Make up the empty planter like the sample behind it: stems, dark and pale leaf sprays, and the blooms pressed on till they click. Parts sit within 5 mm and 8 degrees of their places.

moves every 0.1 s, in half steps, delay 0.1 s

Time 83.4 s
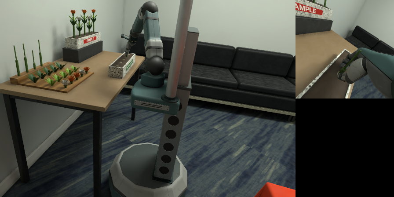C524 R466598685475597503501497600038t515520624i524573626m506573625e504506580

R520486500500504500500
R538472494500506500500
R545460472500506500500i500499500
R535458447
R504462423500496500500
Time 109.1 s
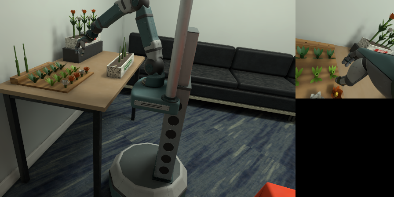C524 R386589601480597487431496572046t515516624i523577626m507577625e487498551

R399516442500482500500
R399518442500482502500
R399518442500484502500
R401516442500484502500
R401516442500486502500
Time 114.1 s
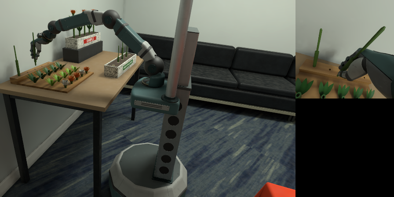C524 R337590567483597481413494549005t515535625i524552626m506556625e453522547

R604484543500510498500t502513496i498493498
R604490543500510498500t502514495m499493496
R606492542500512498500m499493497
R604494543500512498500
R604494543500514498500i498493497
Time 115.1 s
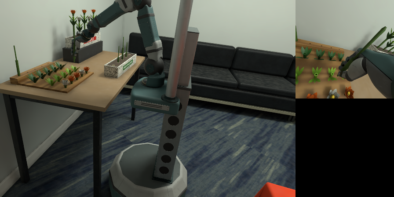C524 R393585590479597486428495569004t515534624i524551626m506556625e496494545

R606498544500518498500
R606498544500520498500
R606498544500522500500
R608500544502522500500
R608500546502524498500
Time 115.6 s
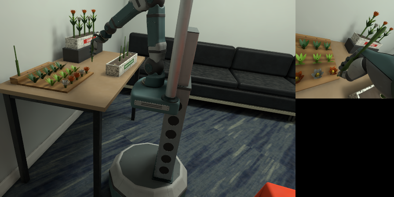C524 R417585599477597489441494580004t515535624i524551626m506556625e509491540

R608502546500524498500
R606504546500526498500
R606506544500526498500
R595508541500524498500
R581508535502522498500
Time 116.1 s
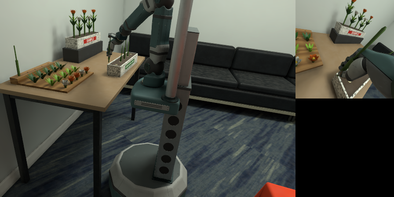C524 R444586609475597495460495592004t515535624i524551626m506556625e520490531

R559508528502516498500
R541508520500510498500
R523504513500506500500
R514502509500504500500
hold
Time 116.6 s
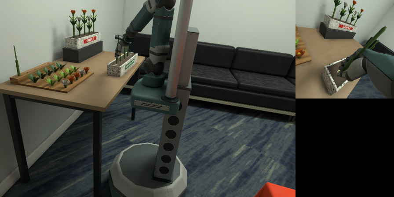C524 R455588614475597498470495595004t515535624i524551626m506556625e522491528

R505500503
hold
hold
R500500500500500500500
hold
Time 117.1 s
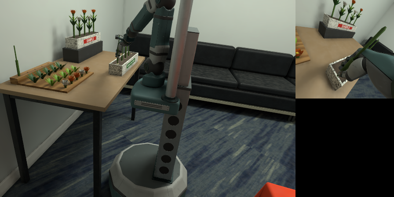C524 R456588615476597498471495595004t515535624i524551626m506556625e522491528

hold
hold
hold
hold
hold
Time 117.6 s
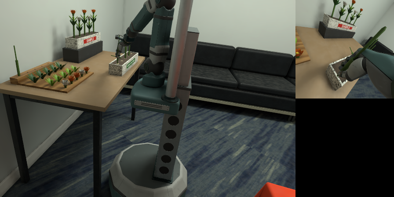C524 R456588614476597498471495595004t515535624i524551626m506556625e522491528

hold
hold
hold
hold
hold
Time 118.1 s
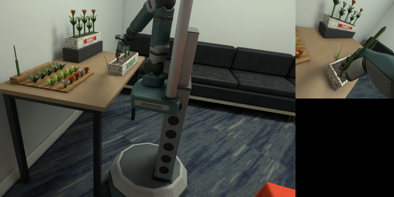C524 R456588614476597498471495595004t515535624i524551626m506556625e522491528

hold
hold
hold
R500484516498502498500
R498472535498506498500
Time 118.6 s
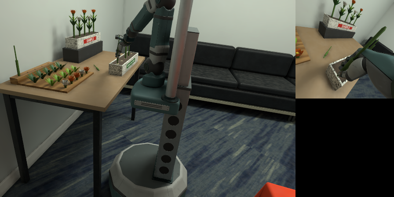C524 R456588615476597498471495596004t515535624i524551626m506556625e522491528

R496482554495508497500
R495502562493508495500
R497514552495506497500
R499518531498504498500
R501514514
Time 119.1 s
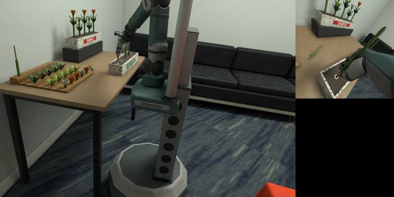C524 R455587628478597494476500597004t515535624i524551626m506556625e515491538

R501512506
hold
R502502500t501514496i499494498
hold
hold
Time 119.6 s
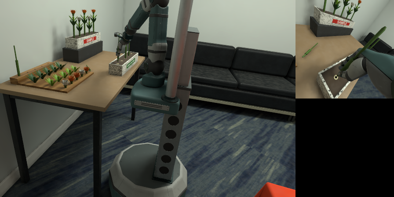C524 R455588628478597494477500597004t515535624i525551626m506556625e514491540

Rt500512496i498495498m500494497
Rt500510497i498496499m500495498
hold
hold
hold
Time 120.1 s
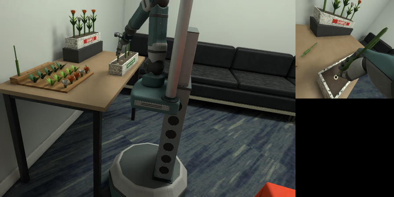C524 R455588628478597494477500597004t515534625i524551626m507556625e514491540

hold
hold
R500508500496500499500
R500518500493500495500
R498520502
R498518500
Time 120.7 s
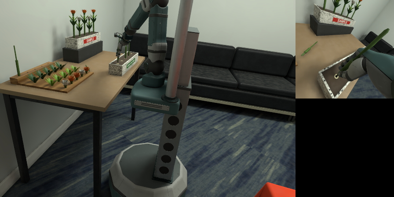C524 R455590628479598492477503597005t514534625i524551626m507556625e513491541

R500516500
R500514500
R500508500t502511496
hold
hold
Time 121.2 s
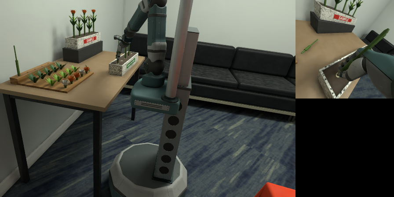C524 R455594628480598491477504597005t514534625i524551626m507556625e512491544

R500500500
hold
hold
R500510500t500506499i499498500m500498499
R500518500t500501500i500501500m500499500
R500520500t500498500i500502500m500502500
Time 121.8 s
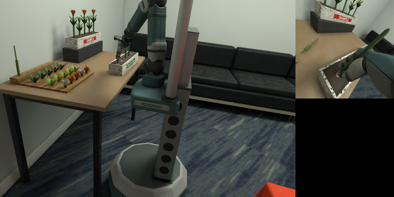C524 R455595628480598491477504597005t515533625i524551626m507556625e512491544

R500516500t500497499i501508501m500505500
Rt501491499i501516500m500512500
Rt501479499i501531498m500520500
Rt500484500i500523499
R504498501t500493500i499514499
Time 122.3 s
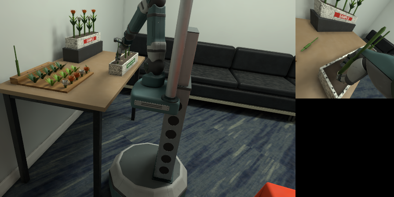C524 R455598628480598491477504597045t515515624i524575625m507574625e511492546

R522486505500506500500t500501500i499502500
R537468508500510500500
R535438509500508500500
R518416506
R482408494500496500500
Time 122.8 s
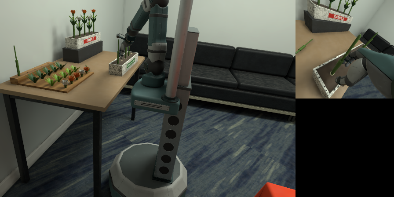C524 R461586630479598492482504598047t515516624i523578625m507578625e515491538

R449416481500486500500
R419440467502478500500
R402466454502474502500
R394488446500472502500
R393502442500472502500
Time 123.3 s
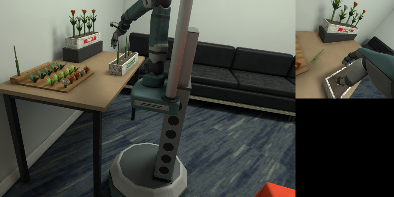C524 R444573622480598490466503594047t515516624i523578625m507578625e517490535

R393514442500472502500
R393520440501472504500
R392522438501474504500
R394524435501474504500
R394526437501476504500
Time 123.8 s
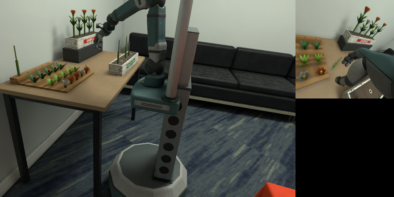C524 R418576608482598487444501583047t515516624i523578625m507578625e510491540

R394528437501476504500
R396528437501478504500
R396528437501478504500
R398526436501480504500
R396526437501480504500
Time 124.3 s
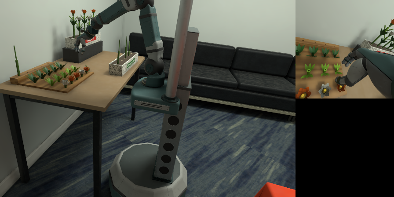C524 R392583593484597484429499570047t515516624i523578625m507578625e496494546

R396524437501480504500
R396524437501482504500
R398524436501484504500
R398524436501484504500
R398524436501484504500
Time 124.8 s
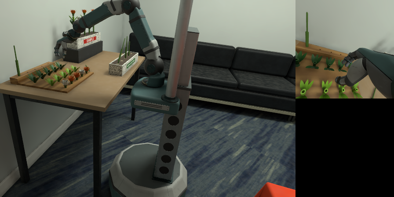C524 R366588577484597483418497557047t515516624i523578625m507578625e478501547

R398524438501486504500
R398524438501486504500
R400526438500488502500
R400528436498488502500
R402530438498488502500
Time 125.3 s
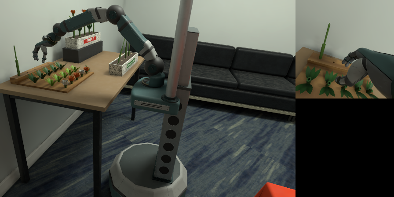C524 R340594561486597481411496546047t515516624i523578625m507578625e459515545

R414530443500490502500
R428530450500492502500
R449526462500494502500
R468520476
R482512485500498502500
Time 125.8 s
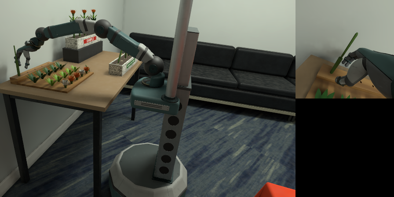C524 R321601548487597480408496539047t515516624i523578625m507578625e443536542

R490506490
hold
hold
R500500500
hold
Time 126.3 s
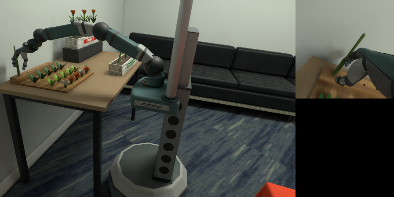C524 R320602547486597480408495538047t515516624i523578625m507578625e442538541

hold
hold
hold
hold
hold
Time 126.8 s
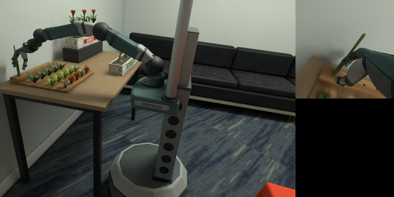C524 R320602547486597480408495538047t515516624i523578625m507578625e442538541

hold
hold
hold
R499514494500500500500t500505500i500495500m500495500
R498526490
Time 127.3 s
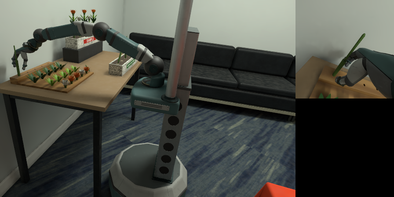C524 R320602547486597480408495538046t515516624i523577625m507577625e442538541

R497530484500498500500t500505500i500495500m500495500
R495522485t500504500i500495500m500495500
R495514489t500503500i500495500m500495500
Rt500503500i500495500m500495500
Rt500503500i500495500m500495500
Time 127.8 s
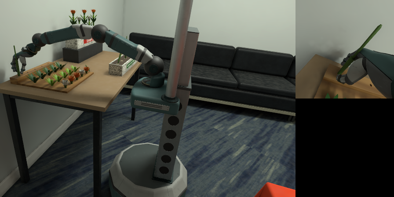C524 R319608544487597479407495537031t515523624i523569625m507569625e440541540

Rt500504500i500495500m500495500
Ri500495500m500495500
Rt500504500i500495500m500495500
Rt500504500i500495500m500495500
Rt499504500i500495500m500495500
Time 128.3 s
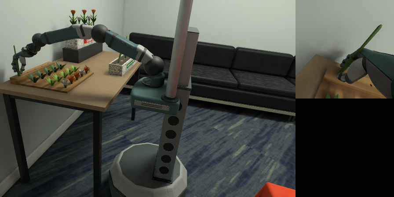C524 R319608544486597479407495537017t516528624i523561626m507561625e440541540

Rt499504500i500494500m500495500
Rt500504500i500494500m500495500
Rt500504500i500494500m500495500
Rt500499500i500495500m500494500
Rt500504499i500497499m500498499
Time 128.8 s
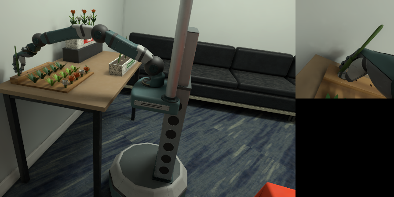C524 R319608544486597479407495537008t515531625i524554626m507554626e440541540

Rt501510497i499496497m499497497
Rt501512497
Rt501510497
R500494500t501510497i499495498m500495498
R500474500
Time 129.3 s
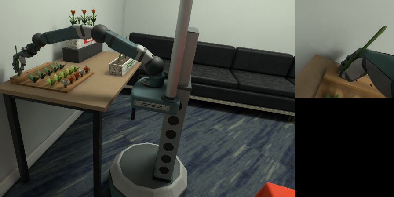C524 R319608544487597479407495537006t515534624i524554625m506555625e440541540

R503450503m500494498
R516436517500502500500
R530434534500506500500t501510497
R549444557500508500500
R564456576500512500500t500511497i498494498
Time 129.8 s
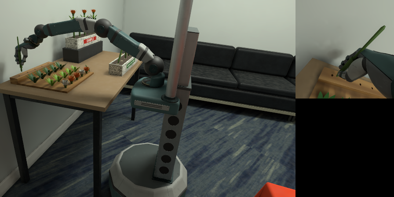C524 R325593551485597480409495540005t516534624i525553625m507555625e447530542

R570466585500514500500m499494497
R573474588500516500500t501512497m499493497
R575482590500516498500t501513496i498493498
R576486592500516498500
R576488592500516498500
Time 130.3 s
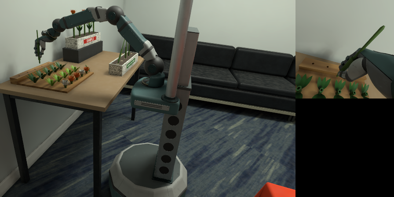C524 R342587571483597482415495552005t515534624i524553625m506554626e458516547

R575490590500516500500
R576492592500518500500
R576494592500518498500
R576496592500518498500
R576496592500518500500
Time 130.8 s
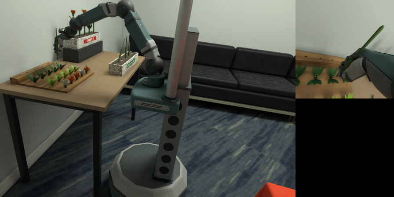C524 R363585596480597485425495566005t515534624i524553626m506554626e473506554

R578498593500520500500
R577498591500520498500
R577498591500520498500
R577498591502520500500
R577498591502520500500
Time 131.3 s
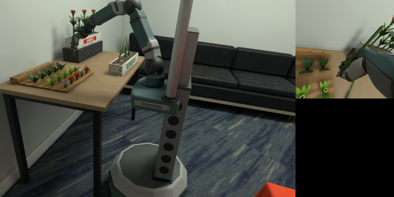C524 R382584620477597489438495579005t515534624i524553626m506554626e482503559

R579496591500520500500
R577494591500520498500
R576492594500520500500
R574492596500520500500
R574494596500520500500
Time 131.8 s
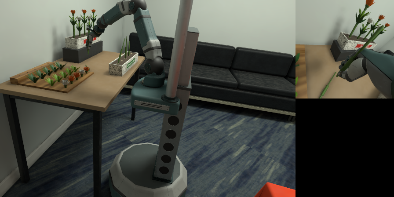C524 R399583641476597493452495588005t515534624i524553626m506554626e487502563

R574496594500520500500
R574494594500520500500
R576494594500520500500
R578496593502520500500
R577498591502518500500
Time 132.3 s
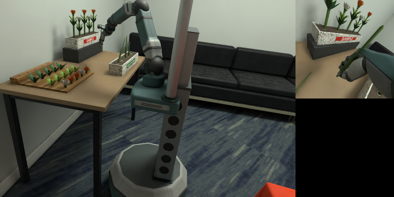C524 R419581668475597498471495596005t515534624i524553626m506554626e491505573

R577496591500518500500
R577498591500518500500
R579500591500518500500
R581500589502518500500
R582502586502518500500
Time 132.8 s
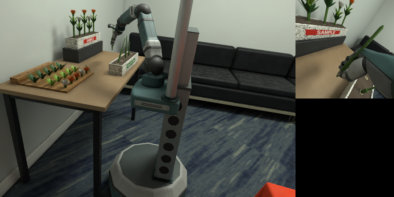C524 R439581691475597501487495599005t515534624i524553626m506554626e495511584

R586504583502516500500
R587508579500516500500
R590514574500518500500
R593518568500516500500
R586522557502514500500
